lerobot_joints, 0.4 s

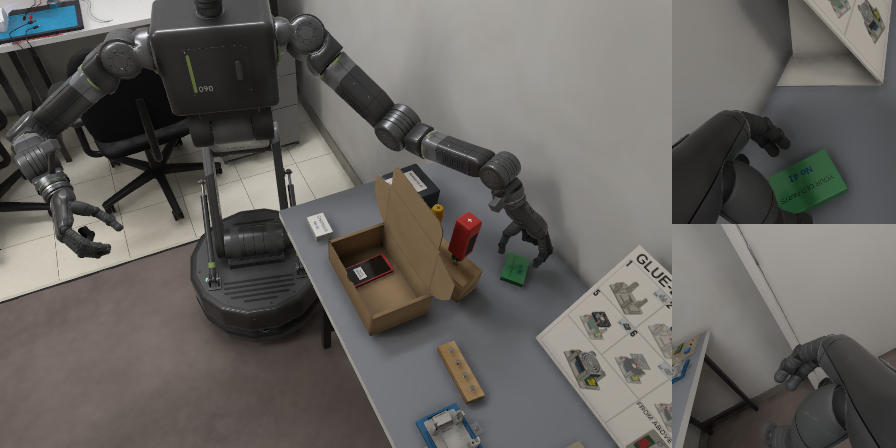R joints 13 56 -1 120 68 -48 69, 491 -250 220, 29 83 -48, 94 -34 -1, 40, tips 15 19 124, 24 74 125, 6 74 125, -10 40 66, -21 39 60. L joints 46 40 12 50 15 -63 25, 567 660 54, 20 -11 -97, -59 -81 -2, 67, tips 15 -6 125, 23 -88 126, 6 -88 125, -10 -41 66, -22 -39 60. Torso joints 280. Base. Camera 1215 90 1033, -64 12 -76, 17 98 1
{"right_j1.pos": 13.4, "right_j2.pos": 56.4, "right_j3.pos": -0.8, "right_j4.pos": 119.7, "right_j5.pos": 67.7, "right_j6.pos": -47.9, "right_j7.pos": 69.4, "right_grip.pos": 42, "right_thumb_x.pos": 15.1, "right_thumb_y.pos": 19.2, "right_thumb_z.pos": 124.4, "right_index_x.pos": 23.6, "right_index_y.pos": 74.5, "right_index_z.pos": 125.2, "right_middle_x.pos": 6.0, "right_middle_y.pos": 74.1, "right_middle_z.pos": 125.0, "right_ring_x.pos": -10.1, "right_ring_y.pos": 40.0, "right_ring_z.pos": 66.2, "right_little_x.pos": -21.0, "right_little_y.pos": 39.0, "right_little_z.pos": 60.0, "left_j1.pos": 45.8, "left_j2.pos": 39.7, "left_j3.pos": 12.3, "left_j4.pos": 50.0, "left_j5.pos": 15.3, "left_j6.pos": -62.8, "left_j7.pos": 25.4, "left_grip.pos": 70, "left_thumb_x.pos": 14.6, "left_thumb_y.pos": -5.8, "left_thumb_z.pos": 124.7, "left_index_x.pos": 23.5, "left_index_y.pos": -88.1, "left_index_z.pos": 125.8, "left_middle_x.pos": 6.3, "left_middle_y.pos": -87.8, "left_middle_z.pos": 125.2, "left_ring_x.pos": -9.7, "left_ring_y.pos": -40.5, "left_ring_z.pos": 66.0, "left_little_x.pos": -21.6, "left_little_y.pos": -39.4, "left_little_z.pos": 59.7, "t1.pos": 280.0, "forward.pos": 0.0, "left.pos": 0.0, "turn_left.pos": 0.0}

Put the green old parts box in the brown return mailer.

{"right_j1.pos": 13.5, "right_j2.pos": 56.4, "right_j3.pos": -0.8, "right_j4.pos": 119.6, "right_j5.pos": 67.8, "right_j6.pos": -47.9, "right_j7.pos": 69.3, "right_grip.pos": 42, "right_thumb_x.pos": 15.2, "right_thumb_y.pos": 19.1, "right_thumb_z.pos": 124.4, "right_index_x.pos": 23.7, "right_index_y.pos": 74.5, "right_index_z.pos": 124.9, "right_middle_x.pos": 6.5, "right_middle_y.pos": 74.4, "right_middle_z.pos": 125.2, "right_ring_x.pos": -10.1, "right_ring_y.pos": 40.1, "right_ring_z.pos": 66.3, "right_little_x.pos": -20.6, "right_little_y.pos": 39.0, "right_little_z.pos": 60.1, "left_j1.pos": 46.4, "left_j2.pos": 39.4, "left_j3.pos": 11.5, "left_j4.pos": 48.6, "left_j5.pos": 13.4, "left_j6.pos": -61.2, "left_j7.pos": 26.7, "left_grip.pos": 70, "left_thumb_x.pos": 14.7, "left_thumb_y.pos": -5.6, "left_thumb_z.pos": 124.7, "left_index_x.pos": 23.5, "left_index_y.pos": -88.2, "left_index_z.pos": 125.8, "left_middle_x.pos": 6.3, "left_middle_y.pos": -87.9, "left_middle_z.pos": 125.2, "left_ring_x.pos": -9.8, "left_ring_y.pos": -40.7, "left_ring_z.pos": 65.9, "left_little_x.pos": -21.4, "left_little_y.pos": -39.5, "left_little_z.pos": 59.5, "t1.pos": 280.0, "forward.pos": 0.1, "left.pos": 0.0, "turn_left.pos": 0.0}
